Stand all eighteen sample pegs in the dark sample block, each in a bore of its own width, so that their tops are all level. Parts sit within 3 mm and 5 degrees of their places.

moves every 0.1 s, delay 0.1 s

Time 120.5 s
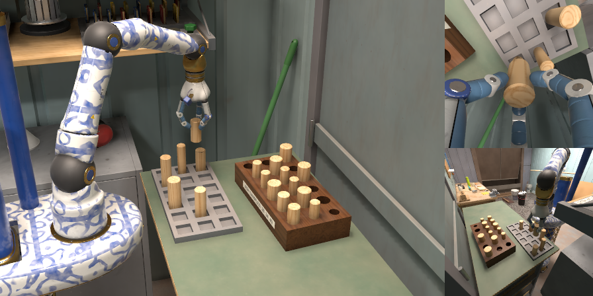C528 R480697653499600500426499568028t500478646i520511646m482511646e425612598

R550509497501498499500
R550509496
R550510497500499499500
R550511497
R549512497500499499500
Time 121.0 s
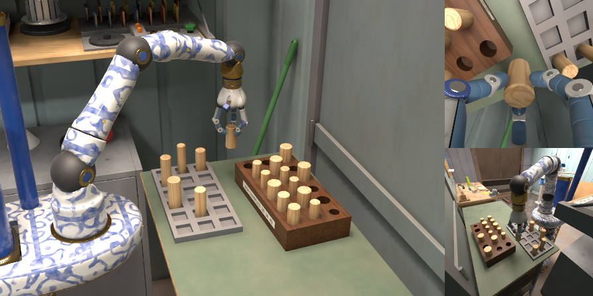C528 R508702652499600500425499566028t500478646i520511646m482511646e443625605

R548512497501499499500
R543512498501499499500
R536513499
R522514499
R509513500
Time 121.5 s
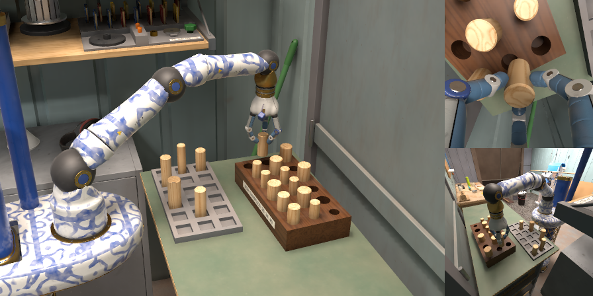C528 R532709650499600500423499564028t500478646i520511646m482511646e464648607

R502506501
hold
hold
hold
hold
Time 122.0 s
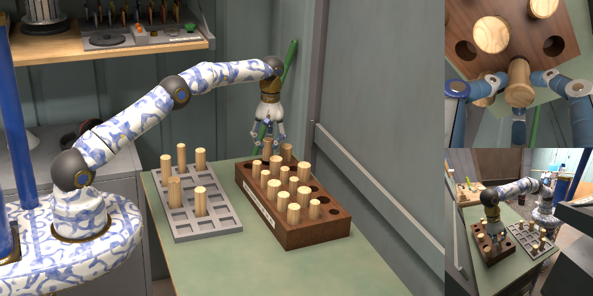C528 R534713650499600500423499564028t500478646i520511646m482511646e466651607

R500500500
R500501500
R500504500500500499500
R499507500
R499509499
R500511500
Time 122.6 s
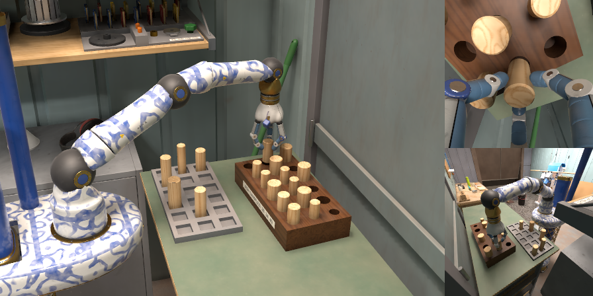C528 R534715650500600500423500564028t500478646i520511646m482511646e465650607

R500513500
R500513500
R500510500
R500507500e498503504
hold
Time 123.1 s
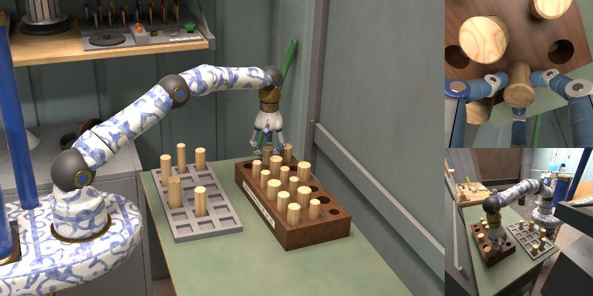C528 R534721650500600500423500564028t500478646i520511646m482511646e465651608

hold
hold
R500500500500501500500t500507498i490495496m510495496
Rt500502499i496498499m504498499
R500500500500501500500t500499500i501500500m499500500
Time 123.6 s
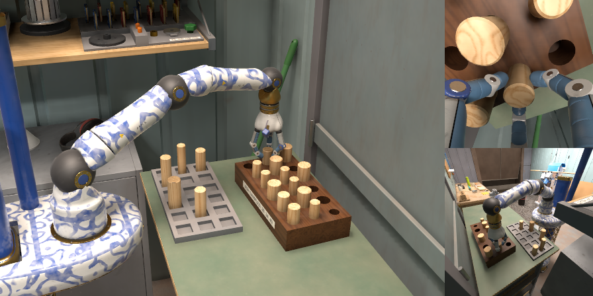C528 R534722650500600500424500565029t500477646i521511646m482511646e464652609

R500497500t500499500i501501500m499501500
R500488499t500499500i501501500m498501500
R498478499t500498500i502501500
R490469498t500495500i504502500m495503500
R479465498i503502500
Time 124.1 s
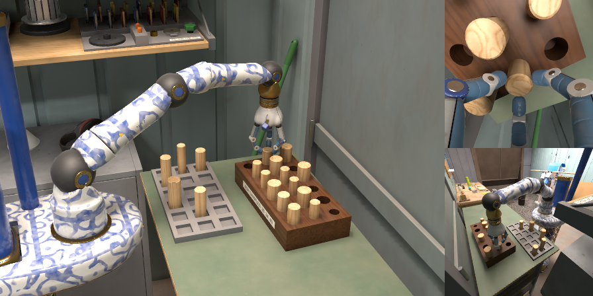C528 R534715650500600500424500566035t500474646i523513646m479512647e464650608

R465472496m496502500
R456483494500501501500
R451492493
R450498493499501501500
R449501493
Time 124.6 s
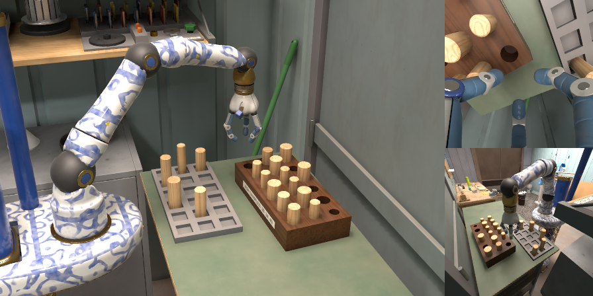C528 R512705647500600501425500566043t500471646i526514646m475515647e447627604

R450503493e465474489
R450505493500501501500e467478489
R450506494
R450506494499501501500
R451506493
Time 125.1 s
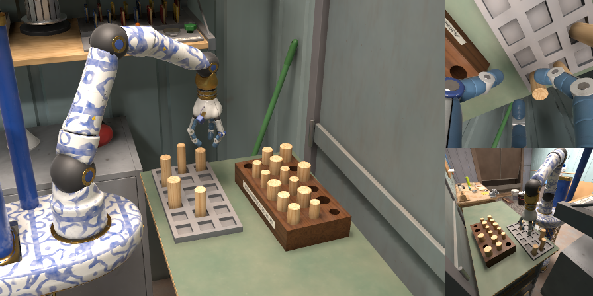C528 R484707644500600501426499568043t500471646i526514646m475515647e427612597

R451506494499501501500
R452506494
R457506494
R464506495500501501500
R475507497
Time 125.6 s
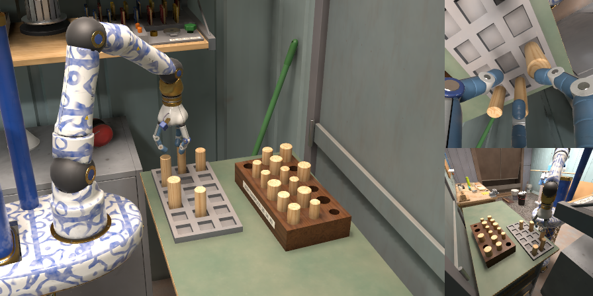C528 R459711640500600501427500569043t500471646i526514646m475515647e416605586

R486506499
R494504500
hold
hold
hold
hold
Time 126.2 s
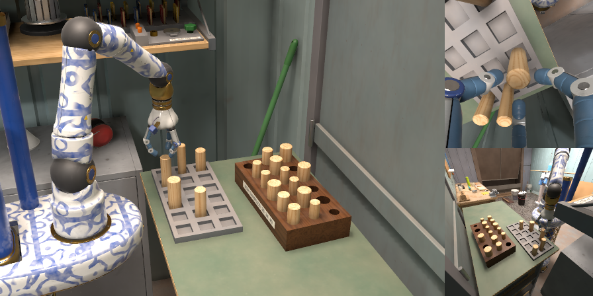C528 R453713640499600501428499569043t500471646i526514646m475515647e413605584

R501509500
R501519500500500499500t500502500i498499500m503498500
R501521501t500504500i496498500m505497500
R500519501t500504500i496498500m505497500
R499511500t500504500i496498500m505497499
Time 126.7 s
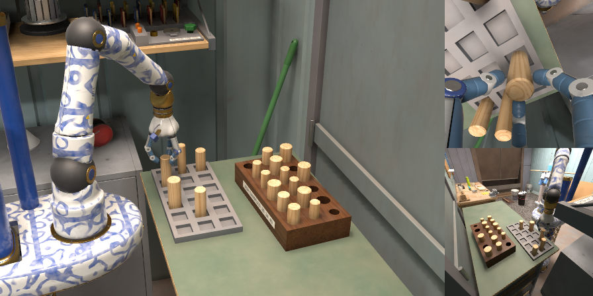C528 R454720640500600500428500569037t500474646i523513647m478513647e415606588

Rt500504500i496498500m505497499
Rt500504500i496498500m505497500
Rt500501500i497499499m503499499
R500498500t500505498i492496496m508496496
R500489500t500509496i487493494m513493493
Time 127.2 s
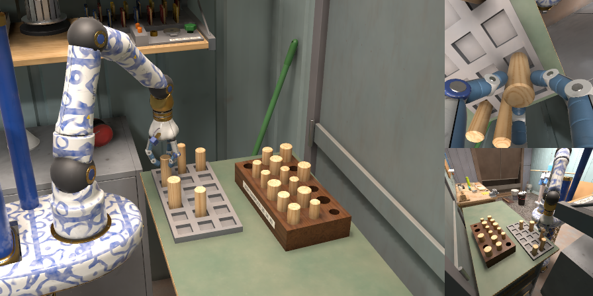C528 R453722640500600500428500569031t500476647i521512647m481511647e416607590

R501477500t500511495i486492493m514492493
R502464500t500510496
R506457500
R522462501499499500500
R538473502m513493494
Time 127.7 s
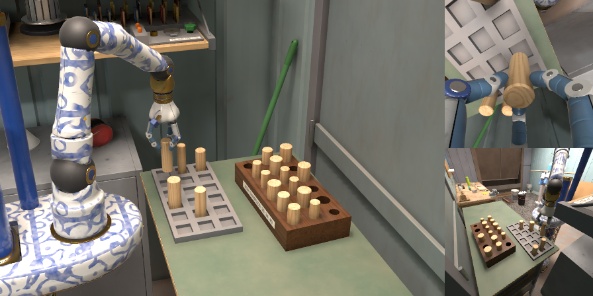C528 R455708640500600501428500569028t500477646i520511646m482510646e413604582

R548484504499499500500e514507519
R551491504500499500500e518510524
R551496504500498500500
R552500503
R552501503500499499500
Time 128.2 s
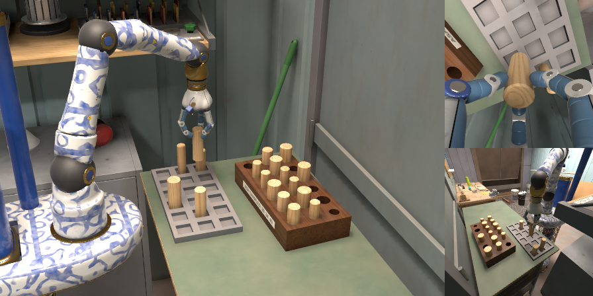C528 R482699642499600500426500567028t500477646i520511646m482511646e422608591

R551502503501498499500
R551503503
R551503503500499499500
R546504503500499499500
R538506503501499499500
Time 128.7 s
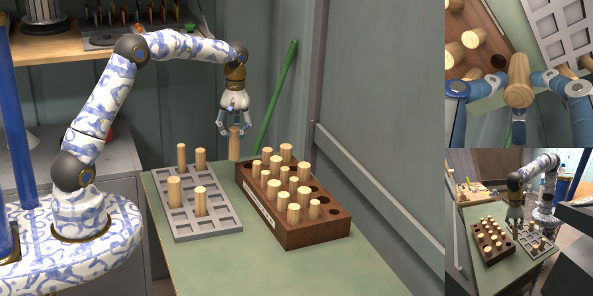C528 R508700644499600499424500565028t500477646i520511646m482511646e440621601

R524508502
R511510501
R503506501
hold
hold
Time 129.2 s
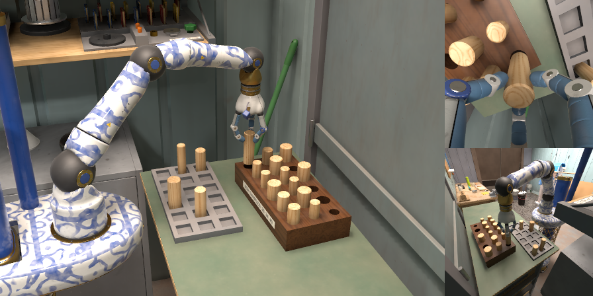C528 R519704645500600500423500564028t500477646i520511646m482511646e450629604

R500503501499500499500
R501506501
R501509501e498503505
R500511500500500499500
R499514500
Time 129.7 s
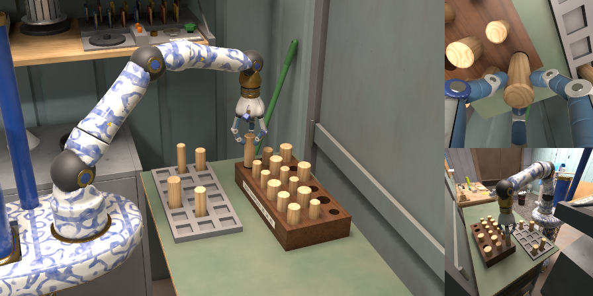C528 R520707645501600499423501564028t500477646i520511646m482511646e449630605

R500518500
R500522500
R500524500
R500521500
R500516500
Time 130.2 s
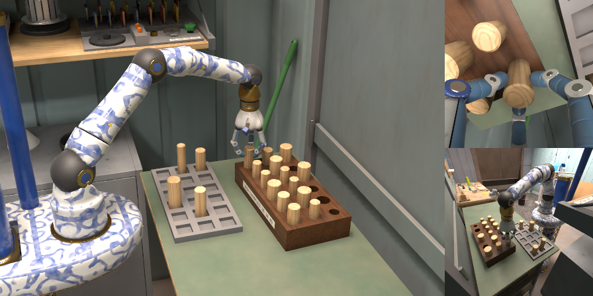C528 R519719645501600499423502564028t500477646i520511646m482511646e450632607

R500509500
Rm512492494
hold
hold
R500500500500501500500t500505498i493496497m506496497
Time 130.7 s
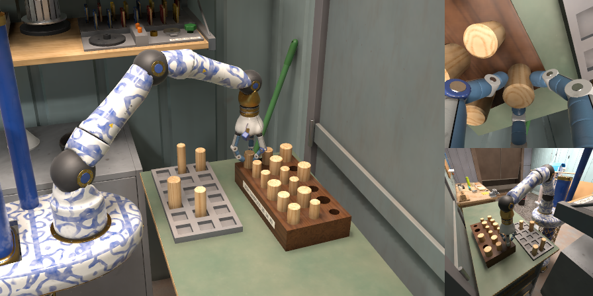C528 R519722645502600499423502564028t500477646i520511646m482510646e451633608

Rt500501500i500500501m501500500
R500500500500501500500t500499500i501500500m499501500
R500497500t500498500i501501500m499501500
R500488500t500498500i501501500m498501500
R499477500t500498500i502501500m498501500
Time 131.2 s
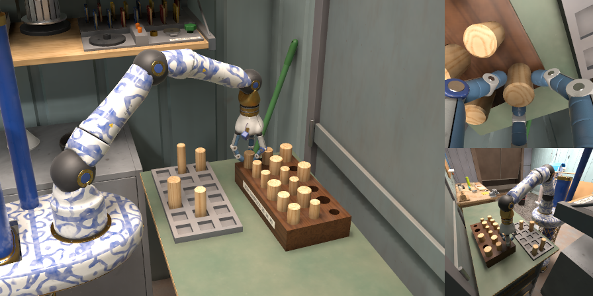C528 R519721645501600499424502565033t500475647i522512647m480512647e451633608

R495466500t500496500i504502500m494503500
R489461503501500499500t500500499i500500499m498501500
R473471507503501496500t500501500i499500500
R457484510504501494500e458468490
R450494511505501493500e455469488
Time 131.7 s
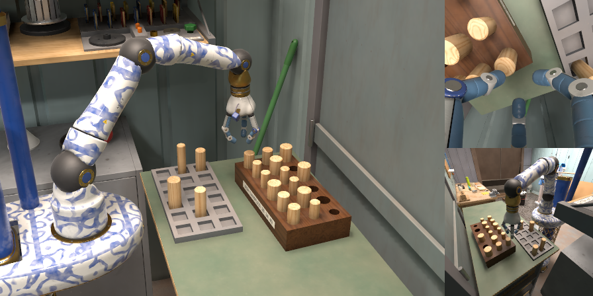C528 R514706647505600502425502566038t500473646i524513646m477513647e443624604

R450500512505501493500e458473485
R451503512505501493500e463478484
R451505512505501493500e466482484
R451506512506501493500e469486484
R452507511505501493500
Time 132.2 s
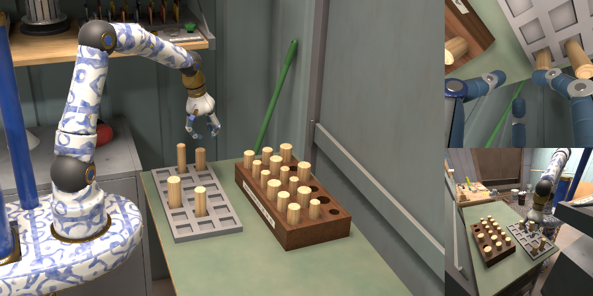C528 R484706654521597513427507568036t500474647i523513647m477513647e420610595

R457506510504501494500
R464506509504501495500
R476507506503500497500
R486507503501500499500
R494504502
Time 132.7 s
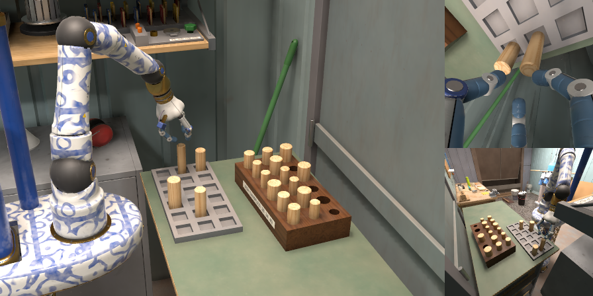C528 R465709659530593520429508570036t500474647i523513647m477513647e409606589

hold
R500500500
hold
R500501499
R500507499
R500515499
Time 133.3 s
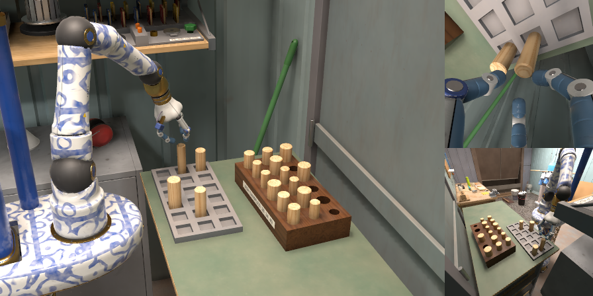C528 R464710659530593519429508570036t500474647i523513647m477513647e408606590

R500522500
R500525500t500503500i497498500m502499500
R500522499t500505500i495497500m504498500
R500516500t500505500m504498500
R500509500t500505500i495497500m504497500
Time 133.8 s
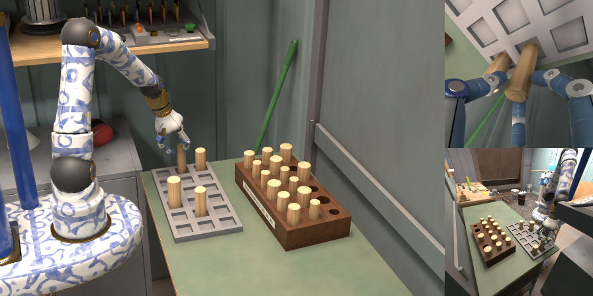C528 R464722659530594519429508570032t500477647i521512647m479512647e410609597

Rt500505500i495497500m504497500
Rt500502499i497498499m503498499
Rt500506497i492495496m508496496
R500498500t500510495i487492493m513493493
R500488500t500511495i486492492m514493493
